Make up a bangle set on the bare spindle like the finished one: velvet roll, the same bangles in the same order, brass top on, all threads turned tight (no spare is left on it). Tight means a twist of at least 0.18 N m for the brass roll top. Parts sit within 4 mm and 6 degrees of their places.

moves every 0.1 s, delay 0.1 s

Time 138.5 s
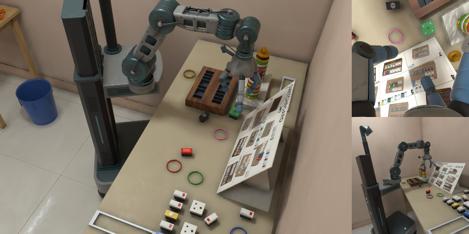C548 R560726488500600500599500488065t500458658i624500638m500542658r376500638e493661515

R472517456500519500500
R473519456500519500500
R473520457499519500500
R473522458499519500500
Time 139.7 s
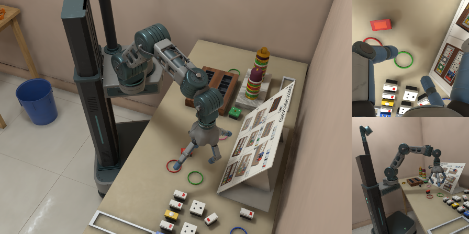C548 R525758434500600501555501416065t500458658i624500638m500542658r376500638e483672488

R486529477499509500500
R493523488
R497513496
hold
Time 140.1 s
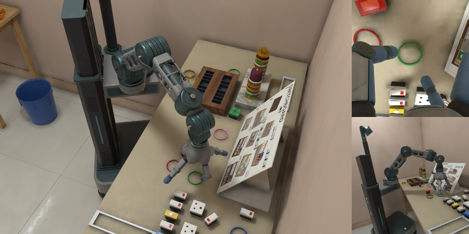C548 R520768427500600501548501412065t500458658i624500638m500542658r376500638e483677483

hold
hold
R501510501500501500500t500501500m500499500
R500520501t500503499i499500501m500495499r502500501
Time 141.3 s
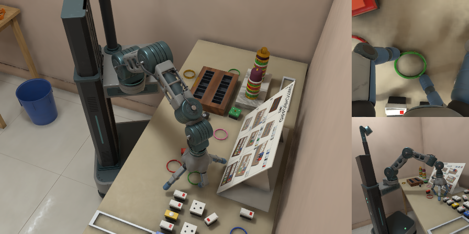C548 R520779428500600500546500411056t500462658i624500638m500538657r376500638e485681481

Rt500503499i494500505r506500505
Ri494500505
Ri495500504r504500503
Ri496500503r504500503
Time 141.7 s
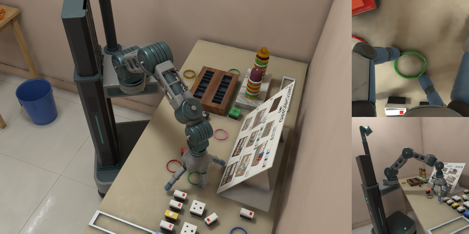C548 R520779428500600500546500411056t500462657i618500643m500537657r382500643e485681481

hold
hold
R500501501i499500501r502500502
R500497501e496500502
R500493501
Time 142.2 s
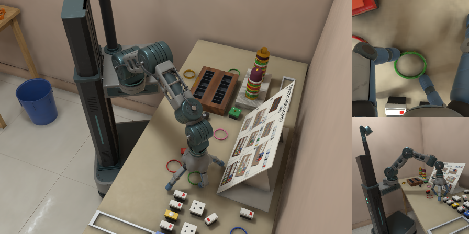C548 R520779428500600500546500411055t500463657i614500646m500537657r385500646e485681481

R499488500t500502500m500496499
R501481501500498500500
R503474504500496500500
R507465511500491500500
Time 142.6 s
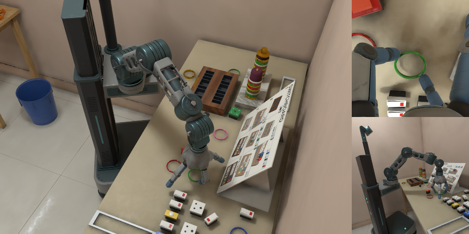C548 R520773428500600500547500412055t500463657i614500646m500537657r386500647e483679482

R512459518500485500500
R516459526500482500500
R519463532501481500500
R522467535501481500500
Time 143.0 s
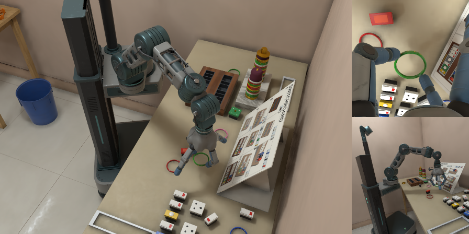C548 R526757437500600499565499424055t500463657i614500646m500537657r386500647e482671490

R524471538501481501500
R525474540500481501500e503491521
R526477540500481500500
R526479541501481500500
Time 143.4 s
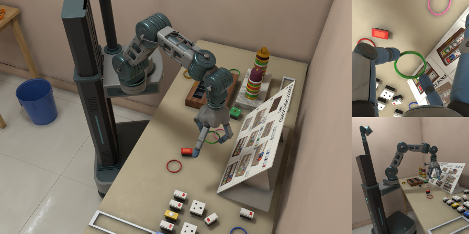C548 R536744453500600499584500445055t500463657i614500646m500537657r386500647e483666499

R527481542501481500500
R527483543500481500500
R526484543500481500500
R527486543501481501500
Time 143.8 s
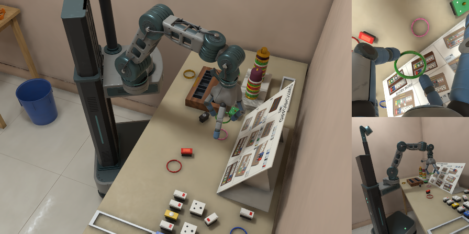C548 R548737470500600499596499471055t500463657i614500646m500537657r386500647e486663507

R528487543501481501500
R528488544500481500500
R528489544500481499500
R528491544501481500500
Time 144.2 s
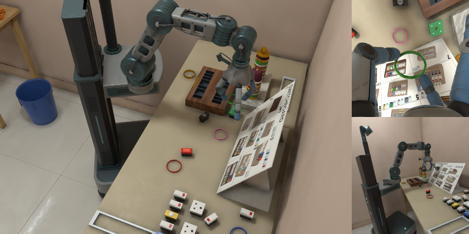C548 R561730491500600500600500502055t500463657i614500646m500537657r386500647e493661515

R528492544501481500500
R528493544500481500500e521505513
R528494545500481500500e523506514
R528496545500481500500e524506516
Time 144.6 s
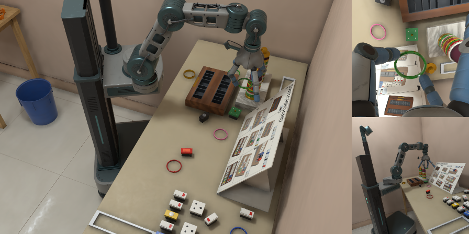C548 R572728507500600500596500527055t500463657i614500646m500537657r386500647e500662520

R529498545500481500500e525506517
R527501543500484500500e526507517
R525503540500487500500
R519506530
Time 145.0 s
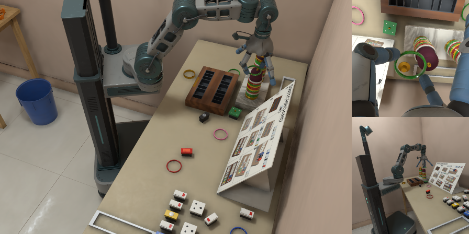C548 R584727526500600500587500550055t500463657i614500646m500537657r386500647e511665527

R512508519500498499500
R505506507
hold
hold
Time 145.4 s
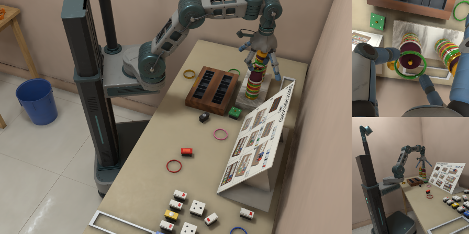C548 R588730532500600500584500554055t500463657i614500646m500537657r386500647e516667531

hold
R500500500
R500501500
R500507500
R499515500
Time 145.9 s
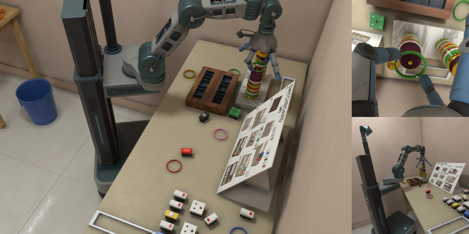C548 R589730532500600500584500554055t500463657i614500646m500537657r386500647e516667531

R499521500
R499523500
R500523500
R500521500m500497500
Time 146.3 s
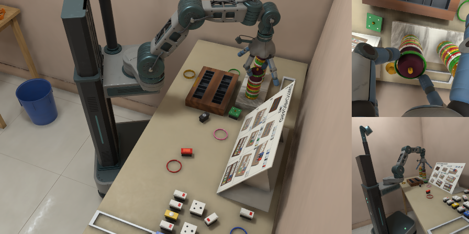C548 R588738532500600500584500554055t500463657i614500646m500537657r386500647e516667530

R500514500t500501500m500499500
Rt500499500m500501500
R500501500t500496500m500503500
Rm500504500
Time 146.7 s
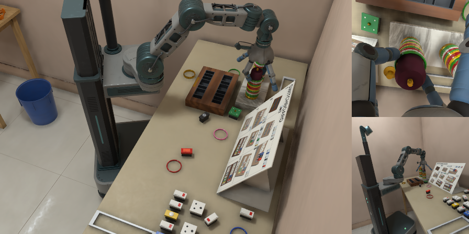C548 R588744532500600500584500554056t500463657i614500646m500538658r386500647e517668530

Rt500497500i501500499m500503500r499500499
Ri505500496r494500496
R500498500t500506500i510500492m500493500r490500492
R500488500t500502499m500497499
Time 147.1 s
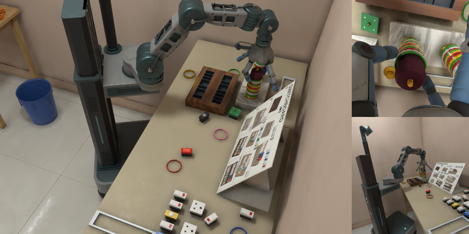C548 R588744532500600500584500554063t500459657i617500644m500541658r383500644e517668530

R500476501500499500500t500508497i502500498m500487496r498500498
R502466504500497500500t500504500i502500498m500495500r498500498
R505462508500495501500t500507501
R509463517500492501500t500501502m500499502e512502509
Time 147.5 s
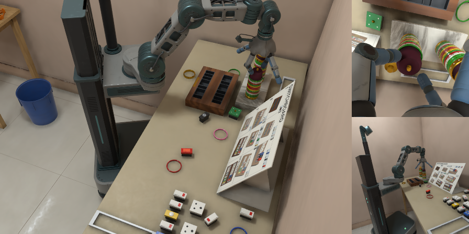C548 R589733533501600500583499556046t500466656i622500639m500532656r377500639e516667531

R512467527500489500500t500503501m500497501
R512475538500486500500t500506498i499500501m500490497r501500501
R511483546500485500500t500501500i501500500m500499500r499500500e514488534
R506494551500485501500t500500501e508483540
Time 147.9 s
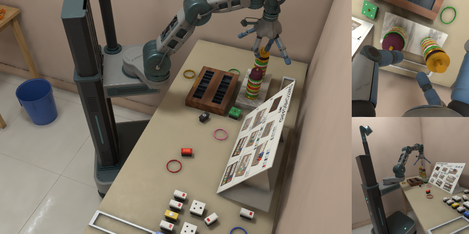C548 R594720546500600500572500569036t500472657i623500639m500527656r377500639e522667536

R500504554500485500500t500499501e501487534
R491515551500485500500
R485521547500485500500
R481528542500485500500
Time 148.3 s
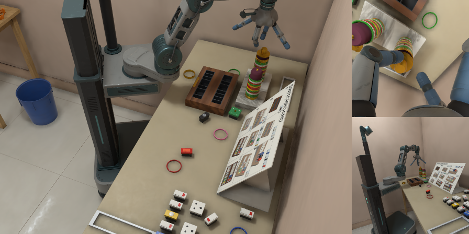C548 R593723567500600500555500583040t500471658i624500638m500530657r376500638e523662550

R479534537500485500500
R477538530500485500500
R477542525501485500500
R479546519501485500500
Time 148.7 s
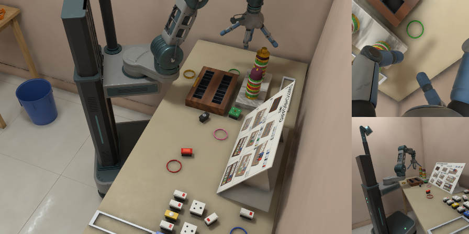C548 R584738582500600499535501594040t500471658i624500638m500530657r376500638e519661554

R482548515501485500500
R486549511500486500500
R489548507500488500500
R494539503501492500500
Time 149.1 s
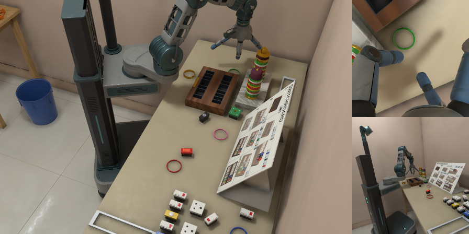C548 R577759588500600499515501599040t500471658i624500638m500530657r376500638e520662557

R497528501
R499514500
R500504500500500500500
hold
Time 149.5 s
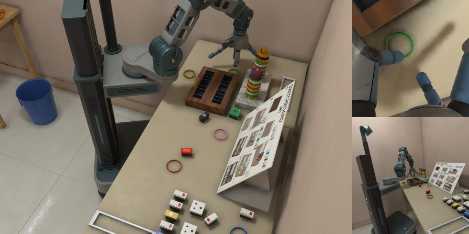C548 R576769589500600500510500600040t500471658i624500638m500530657r376500638e523665559

hold
R500509500
R500518500
R499521500e508511503
R500518500
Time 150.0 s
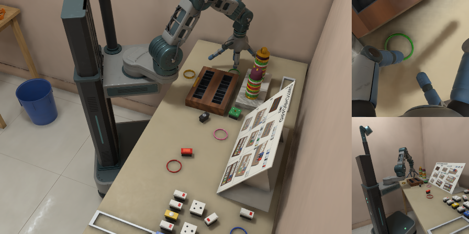C548 R576773589500600500510500600040t500471658i624500638m500530657r376500638e525666560

R501513502
R502509507
R504504511
R505501514
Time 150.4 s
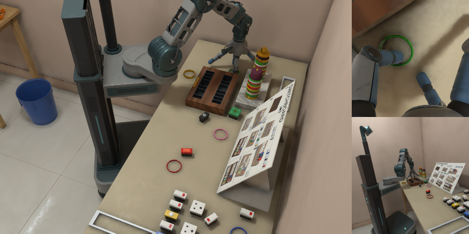C548 R576779591500600500510500600040t500471658i624500638m500530657r376500638e528670562

R506500516
R505500516
R505500515
R506499515
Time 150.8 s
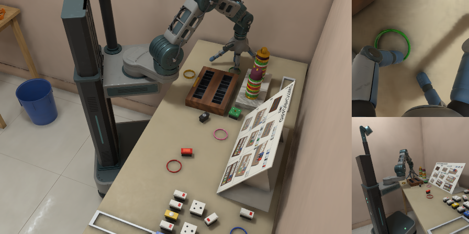C548 R579779597500600500510500600040t500471658i624500638m500530657r376500638e530671566

R505498514
R503496510t500494500m500506500
R501492502t500487500m500512500
R499488494m500511500
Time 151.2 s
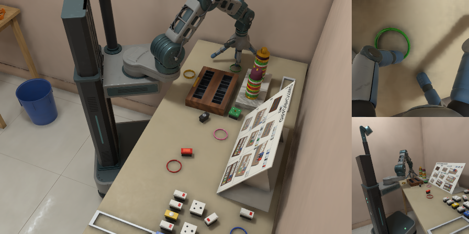C548 R581778602500600500510500600043t500469658i624500638m500531657r376500638e531672569

R497485484
R496482476
R495482475
R496485479
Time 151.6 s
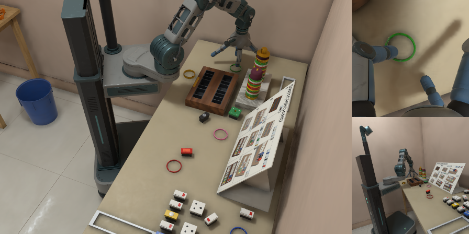C548 R580772596500600500510500600065t500458658i624500638m500541658r376500638e527669564

R498492488
hold
R500500500
hold
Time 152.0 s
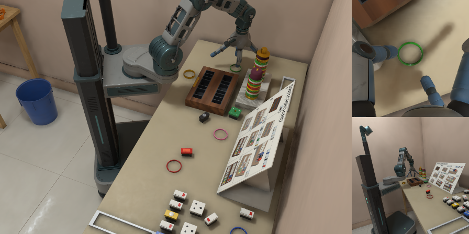C548 R579768590500600500510500600065t500458658i624500638m500542658r376500638e524666560

R500501500t500501500m500499500
R499510500t500503499i498500502m500496499r502500502
R498520499t500501500i499500500m500499500r501500500
R498523499t500503499i499500501m500496499r501500501
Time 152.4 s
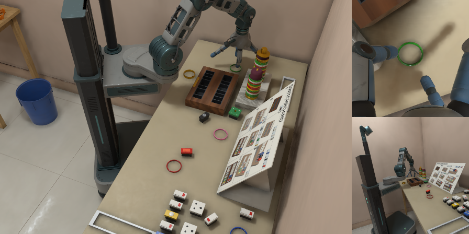C548 R578769591500600500510500600063t500459657i624500638m500541657r376500638e525667560

R499521499500501500500t500500501i501500499m500501500r499500499
R500516499m500501500
R500512500t500504500m500496500
R500508500t500506500m500496501
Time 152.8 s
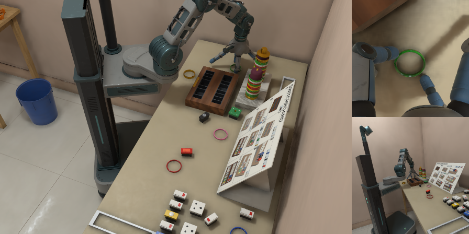C548 R578778590500600500511500599061t500460658i624500639m500540657r376500639e528669562

R500506501t500505500
Rt500502499m500498499r501500501
Rt500502499i497500502m500498499r504500503
Rt500504499i496500503m500496499r505500504
